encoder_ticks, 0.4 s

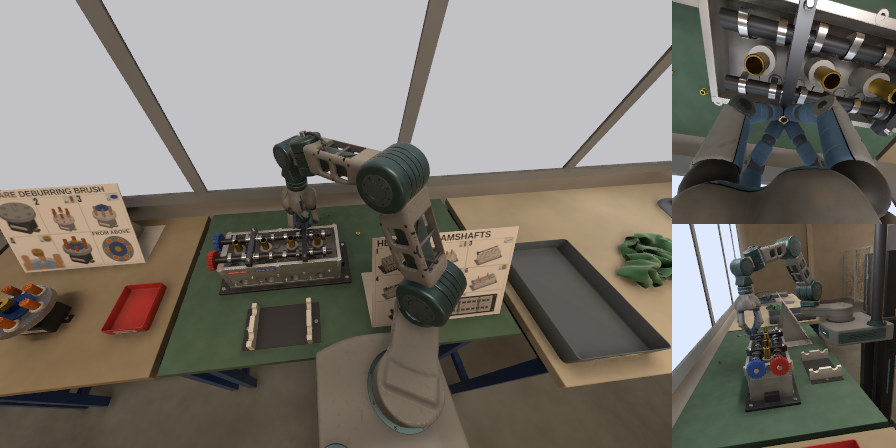R joints 25 -67 26 85 1 69 -15, 532 214 178, 1 0 -100, 55 83 0, 11, tips 0 -16 155, 14 0 154, 0 14 155, -13 0 155. Torso joints 574. Base. Head -6 49. Camera 18 156 744, 66 -7 -75, -10 -99 0
2333,1288,2341,3012,2055,2835,1876,11,0,-16,155,14,0,154,0,14,155,-13,0,155,574,0,0,2048,1982,2602

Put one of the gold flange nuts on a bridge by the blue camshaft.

2316,1311,2331,3029,2053,2831,2459,0,0,-11,152,6,-1,150,1,6,151,-5,-1,150,574,0,0,2048,1980,2602
